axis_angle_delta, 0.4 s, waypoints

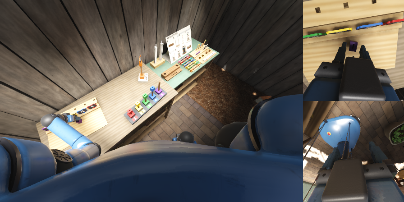R 150 -204 856, 1 0 -100, 0 -100 0, 94. L 432 556 872, 34 4 -94, 10 -100 0, 44. Base. Camera 94 -9 1649, 47 -7 -88, -14 -99 0

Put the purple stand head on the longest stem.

right position: 0.0 0.0 0.0
left position: 0.2 0.0 -3.2
base: 0.0 0.0 0.0
